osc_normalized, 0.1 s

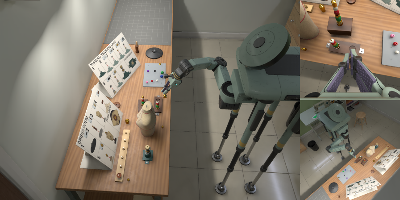R 620 -131 107, 49 9 -87, 17 -99 -1, 1. Base. Camera 614 1053 1360, 6 -66 -75, -100 -7 -2

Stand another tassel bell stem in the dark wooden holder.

[0.001, -0.018, -0.032, -0.008, -0.004, 0.005, 1.00, 0.000, 0.000, 0.000]
